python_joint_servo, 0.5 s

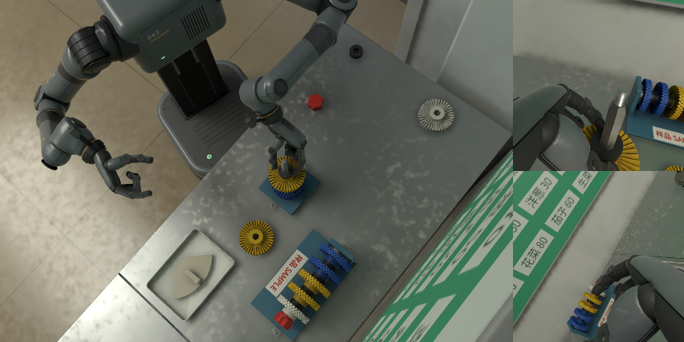R joints -23 39 43 137 -99 55 -99, 441 -280 319, 56 82 -13, 78 -57 -26, 43, tips 17 6 124, 27 86 125, 6 44 75, -13 40 67. L joints 52 49 -45 118 -151 87 -55, 572 31 159, 42 -52 -75, -71 -70 9, 28, tips 18 -15 124, 26 -74 125, 6 -45 63, -14 -43 56. Torso joints 580. Base. Camera 978 -138 1534, -31 7 -95, 55 82 -12
right.servo_j([-0.396, 0.674, 0.743, 2.390, -1.726, 0.962, -1.722])
right.gripper.move(0.043)
right.move_thumb(0.017, 0.006, 0.124)
right.move_index(0.027, 0.086, 0.125)
right.move_middle(0.006, 0.044, 0.075)
right.move_ring(-0.013, 0.040, 0.067)
left.servo_j([0.904, 0.851, -0.777, 2.059, -2.631, 1.517, -0.961])
left.gripper.move(0.028)
left.move_thumb(0.018, -0.015, 0.124)
left.move_index(0.026, -0.074, 0.125)
left.move_middle(0.006, -0.045, 0.063)
left.move_ring(-0.014, -0.043, 0.056)
torso.move(0.580)
base.move(0.000, 0.000, 0.000)

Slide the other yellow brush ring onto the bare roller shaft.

right.servo_j([-0.210, 0.827, 0.379, 2.182, -1.949, 0.896, -1.848])
right.gripper.move(0.033)
right.move_thumb(0.017, 0.010, 0.124)
right.move_index(0.027, 0.082, 0.125)
left.servo_j([0.805, 1.118, -0.558, 2.294, -2.409, 1.543, -0.985])
left.gripper.move(0.038)
left.move_thumb(0.017, -0.009, 0.124)
left.move_index(0.027, -0.083, 0.125)
left.move_middle(0.006, -0.044, 0.075)
left.move_ring(-0.013, -0.041, 0.066)
